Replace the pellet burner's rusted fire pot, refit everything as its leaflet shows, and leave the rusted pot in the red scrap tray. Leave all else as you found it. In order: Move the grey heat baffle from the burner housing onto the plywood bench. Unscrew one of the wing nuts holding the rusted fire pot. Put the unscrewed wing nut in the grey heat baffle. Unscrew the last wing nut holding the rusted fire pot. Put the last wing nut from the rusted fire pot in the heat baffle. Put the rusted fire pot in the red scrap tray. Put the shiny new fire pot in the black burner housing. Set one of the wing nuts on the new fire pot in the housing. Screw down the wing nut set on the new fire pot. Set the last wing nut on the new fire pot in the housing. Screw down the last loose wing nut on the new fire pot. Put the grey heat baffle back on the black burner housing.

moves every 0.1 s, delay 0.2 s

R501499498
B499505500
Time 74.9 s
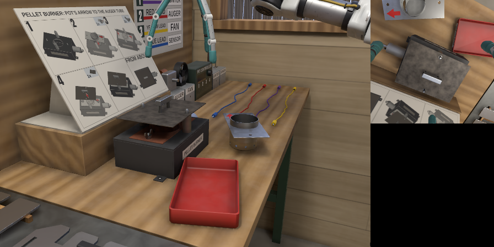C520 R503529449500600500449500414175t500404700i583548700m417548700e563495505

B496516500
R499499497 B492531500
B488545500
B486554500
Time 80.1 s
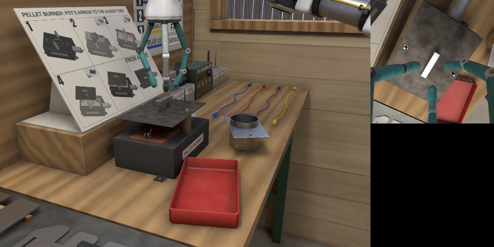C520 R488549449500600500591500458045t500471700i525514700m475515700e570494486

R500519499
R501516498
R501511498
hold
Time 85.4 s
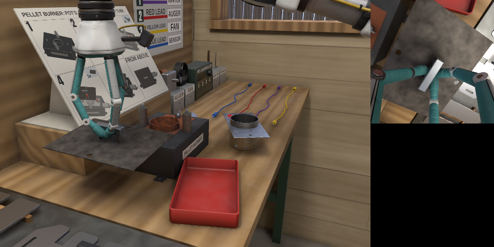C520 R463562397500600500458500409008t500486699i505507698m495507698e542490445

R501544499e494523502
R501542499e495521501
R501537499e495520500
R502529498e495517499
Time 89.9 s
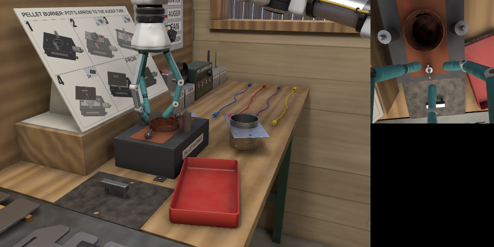C520 R484560438499600499559500420042t500473699i524513699m476513699e567495483

R530495555500456500500e538511530
R528498552500458499500e536511526
R521510539500468499500e528514520
R513522523501480500500
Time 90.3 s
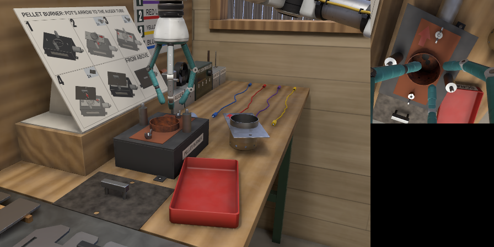C520 R494559457499600499592500460042t500473699i524513699m476513699e580498494

R506522509
R502513502501497500500
hold
hold
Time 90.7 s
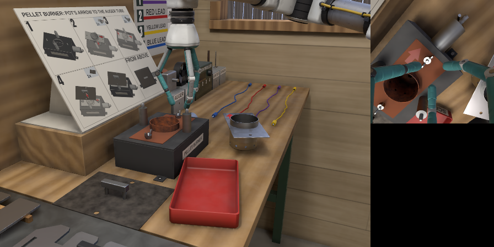C520 R499565466500600500599500483042t500473699i524513699m476513699e585502497

hold
hold
R500504498
R500509498
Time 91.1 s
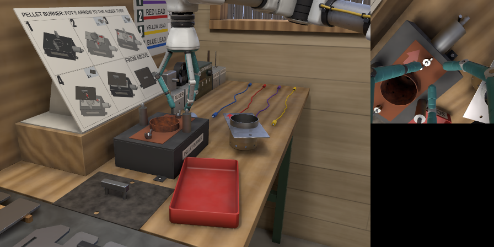C520 R499565466500600500599500483042t500473699i524513699m476513699e585502497

R501514498
R501514498
R503509494
R504504490
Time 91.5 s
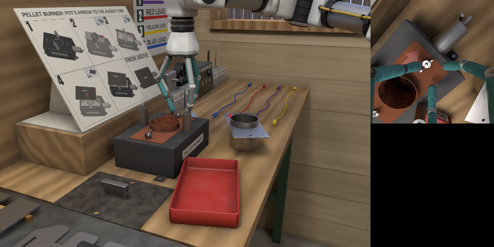C520 R499570466500600500599500483042t500473699i524513699m476513699e584504498

R507500489
R510499490
R513499492
R514499495t500504500
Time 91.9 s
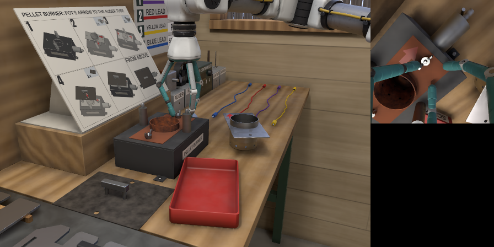C520 R501571463500600500599500483044t500469700i524513699m476513699e585505498

R515499500t500505500
R514499505t500506499
R512499510t500506499e513500506
R508498512e512498505
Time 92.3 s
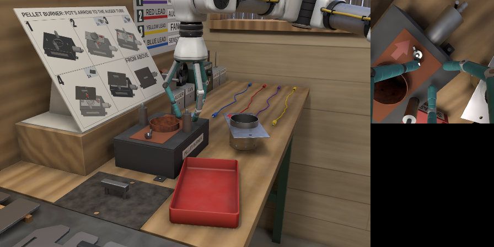C520 R505571463500600500599500483043t500471700i524513699m476513699e589505500

R502498514
R497498514
R492499513
R488499510t500499500
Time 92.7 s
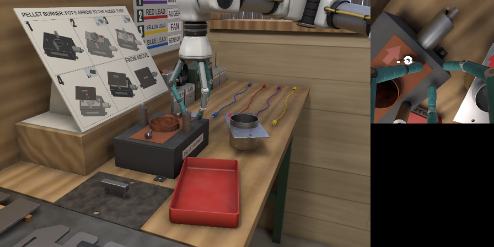C520 R506571467500600500599500483040t500476699i524513699m476513699e592504501

R485499504t500497500
R484498498t500495501
R486498493t500493501
R488498488t500492501
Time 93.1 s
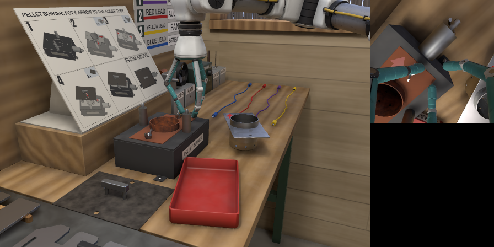C520 R502571470500600500599500483038t500479698i524513699m476513699e589505500

R492498485t500492501
R496499482t500492501
R501499481t500492502
R505499480t500492502
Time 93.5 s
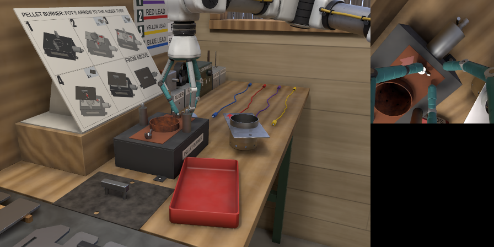C520 R500570467500600500598500482040t500475698i524513699m476513699e585504498

R511499485
R515498490t500502500
R517498498t500504500
R516499503t500506499
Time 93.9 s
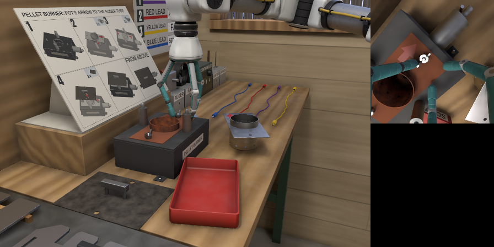C520 R502571462500600500599500483047t500465701i524513699m476513699e586505498

R513499508t500508499e513500506
R510499512t500509498e512498505
R504498514t500509498e509500504
R500498515t500507499e504501502
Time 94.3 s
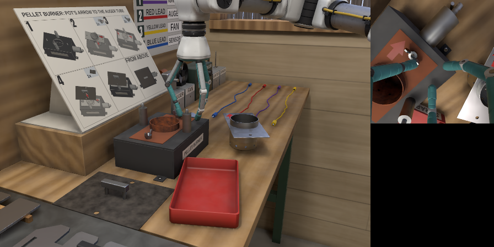C520 R506571464500600500599500483044t500470700i524513699m476513699e590504500

R494499514
R490499512
R486499507t500498500
R484499501t500496500
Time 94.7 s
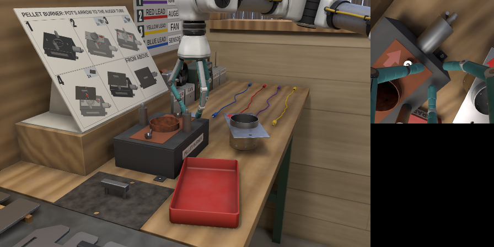C520 R505570469500600500599500483038t500479699i524513699m476513699e591505501

R485498495t500494501
R486498490t500492502
R490498485t500490502
R495499482t500491501
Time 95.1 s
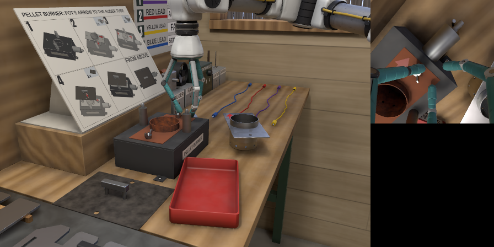C520 R500570469500600500598500483039t500477699i524513699m476513699e587505499

R500499481t500491501
R504499481t500491502
R509499483t500493502
R513499488
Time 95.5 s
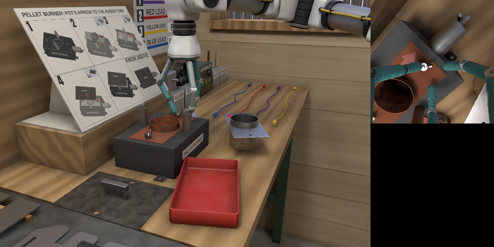C520 R500570465500600500598500482046t500467700i524513699m476513699e585504498

R512498494t500503500
Rt500506499
R503499498t500508499
Rt500508498
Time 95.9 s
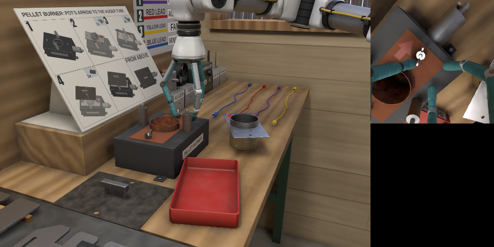C520 R503570462500600500599500483047t500466701i524513699m476513699e587505499

Rt500508498
Rt500507498
Rt500507499
hold
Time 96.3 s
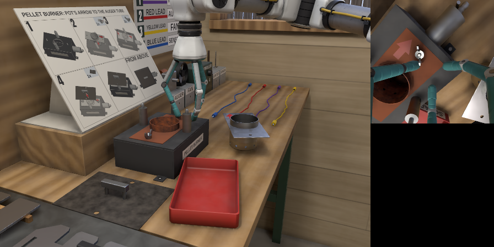C520 R503570462500600500599500483043t500471699i524513699m476513699e587505499

hold
R506499501e505498502
R510499504
R512498508
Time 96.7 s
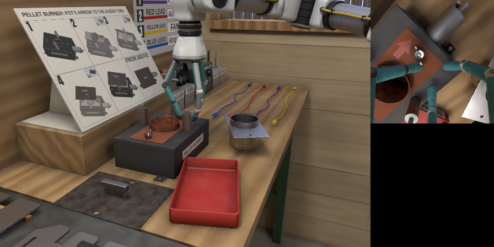C520 R503570462500600500599500483041t500474699i524513699m476513699e587505499

R510498512t500501500
R505499514t500499500
R500499515
R495499514t500497501
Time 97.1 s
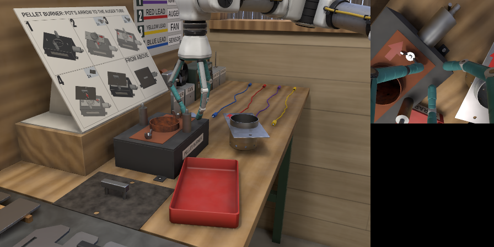C520 R507570466500600500599500483040t500476699i524513699m476513699e591504501

R490499512t500497501
R487499507t500496501
R485498502t500495501
R485498496t500494501
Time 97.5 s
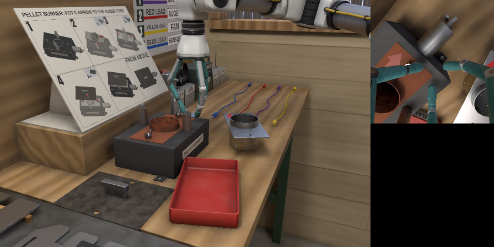C520 R504570470500600500599500483039t500477699i524513699m476513699e590505501

R485498491t500493501
R489499486t500493501
R493499483t500494501
R499498482e495497497
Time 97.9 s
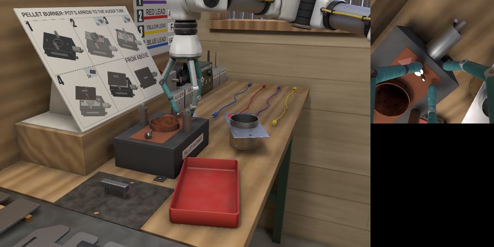C520 R500570468500600500598500483042t500472699i524513699m476513699e586505498

R504498482
R510498485t500501500
R514499488t500503499
R516499494t500505499
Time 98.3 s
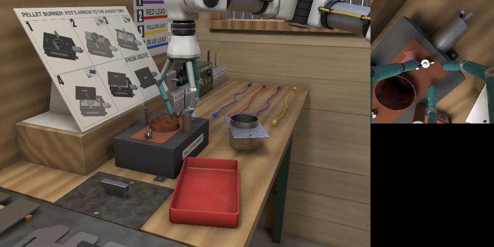C520 R501570463500600500598500483046t500466701i524513699m476513699e585504498

R516499499t500506499
R514498505t500507499
R512498510t500508499
R507498513t500508499
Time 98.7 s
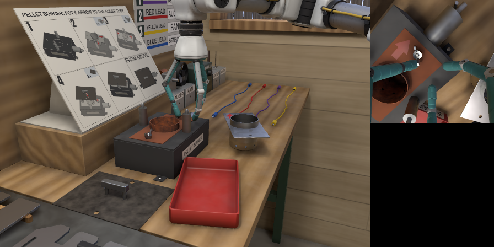C520 R505570463500600500599500483045t500468700i524513699m476513699e589504500

R503499515t500506499
R497499515
R492499513t500500499
R487499509t500498500
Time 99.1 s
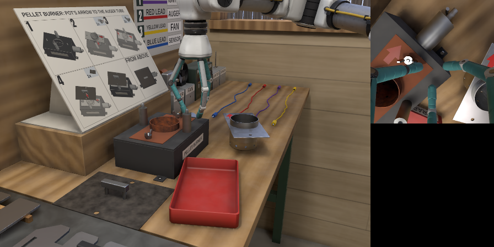C520 R506570467500600500599500483039t500477699i524513699m476513699e592505501

R485499503t500495501
R484498497t500494501
R485498492t500492502e486497493
R488498487t500491502
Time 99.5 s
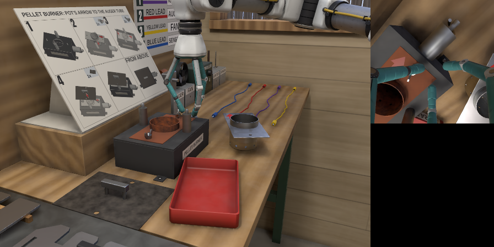C520 R502570470500600500599500483038t500478698i524513699m476513699e589505500

R492498484t500491502
R497499482
R502499481t500492501
R507499482t500493501
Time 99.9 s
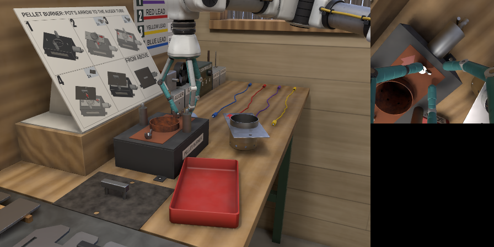C520 R499570467500600500598500482041t500474699i524513699m476513699e585504498

R512499486
R515498493t500502500
R516499498t500505500
R515499505t500505499
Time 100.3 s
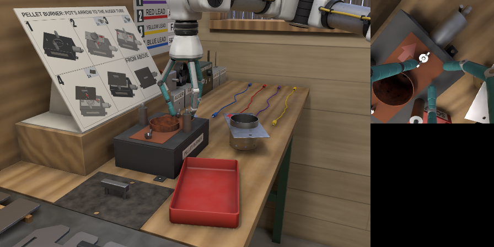C520 R503570462500600500599500483045t500468700i524513699m476513699e586504498

R512499508
R508499512
R504498512t500501500
R502495507
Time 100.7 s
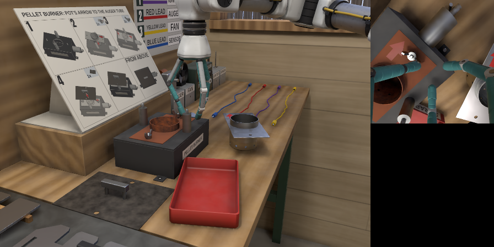C520 R506570465500600500599500483043t500472699i524513699m476513699e591505501

R500491500500503500500t500502500i498499500m502499500
R492486497500516500500i497498499m504498499e492491495
R482485498500533500500t500511497i486492496m515492496e485487491
R471487500500550499500t500501500i499500500m501500500e478487487
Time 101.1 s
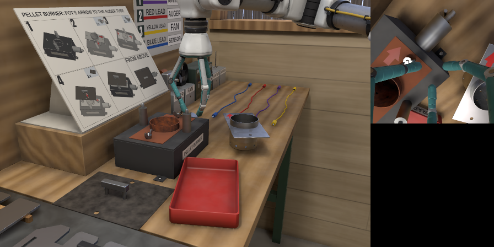C520 R506568466500600500598500478039t500474699i522513699m478513699e591504501

R466492501500557499500t500509498i490494497m510494497e474491485
R474495501501544500500t500496502i506504503m493504503
R486498500i505503502m495503502
hold
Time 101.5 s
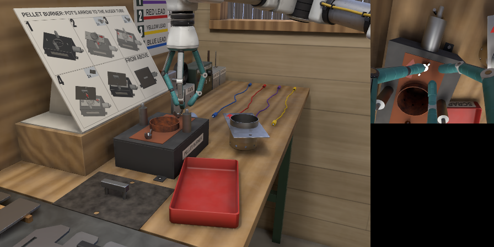C520 R496565467501600500567499426027t500479699i516510698m484510699e583500496

hold
R501499499500500500500
hold
hold
R500507499
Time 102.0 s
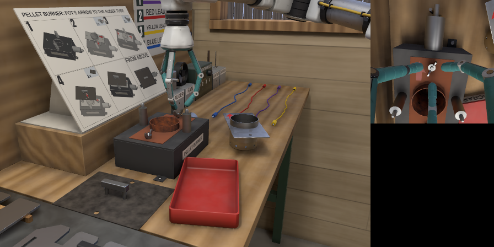C520 R495565467500600500564500423035t500476700i521512699m480512700e582499496

R500515499
R500520499
R501518498
R501511498
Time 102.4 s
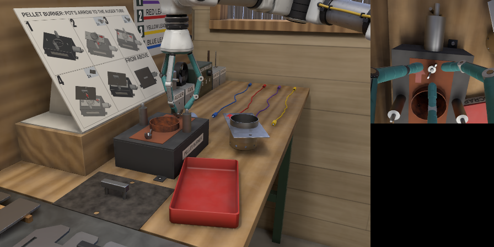C520 R495570467500600500564500424035t500476700i521512699m480512700e582502496

hold
hold
Rt500503500i498499500m503498500
Rt500509500i493496500m508495500
